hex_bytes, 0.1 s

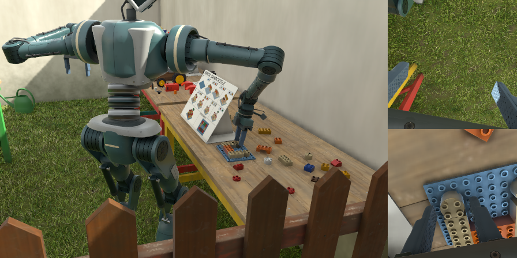R 221 615 1397, -14 99 -2, 23 1 -97, 43. L -577 370 1655, 0 100 0, -93 0 36, 110. Base. Camera 653, 1 37 93, 100 -2 0

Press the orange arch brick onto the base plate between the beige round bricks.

8728467AD7FD81A8C87CB800800800800800800000800800800
